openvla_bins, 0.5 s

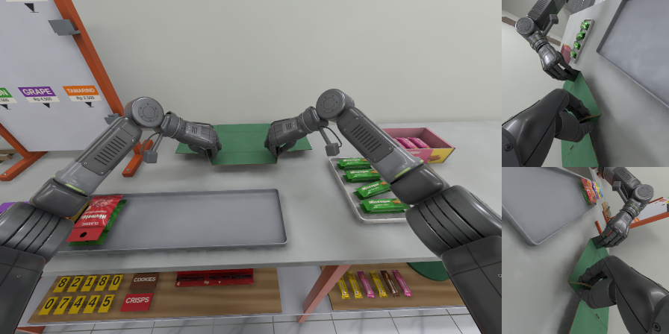R 83 -50 614, -8 38 92, -99 4 -10, 0, tips 18 38 124, 27 51 125, 4 51 123, -12 49 122, -27 50 110. L -130 -41 609, 7 38 92, -100 4 6, 0, tips 16 -39 124, 21 -52 125, 5 -51 125, -13 -49 122, -27 -50 109. Base. Head 4 28. Camera 1220, -2 -75 -66

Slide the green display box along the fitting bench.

133 134 98 131 129 129 0 128 128 128 128 127 128 128 128 128 128 128 128 128 128 128 132 132 99 131 130 129 0 128 128 128 128 128 128 128 128 128 128 128 128 128 128 128 128 128 128 128 128
